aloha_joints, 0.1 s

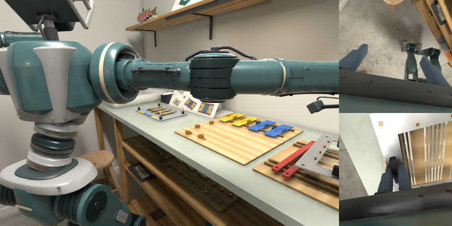R joints 88 122 -91 53 -88 89 -127, -7 -788 77, -1 1 -100, 85 -52 -1, 12. L joints -12 116 26 111 118 -92 30, 365 369 236, 0 0 -100, 0 -100 0, 110. Torso joints 374. Base. Camera -458 -530 327, 92 29 -28, 29 -96 -3
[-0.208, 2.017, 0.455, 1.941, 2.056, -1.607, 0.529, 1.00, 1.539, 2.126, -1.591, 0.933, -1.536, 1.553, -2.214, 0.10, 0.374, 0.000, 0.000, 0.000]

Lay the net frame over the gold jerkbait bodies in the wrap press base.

[-0.203, 2.023, 0.461, 1.930, 2.066, -1.617, 0.523, 1.00, 1.516, 2.253, -1.516, 1.272, -1.541, 1.587, -2.104, 0.05, 0.368, 0.000, 0.000, 0.000]
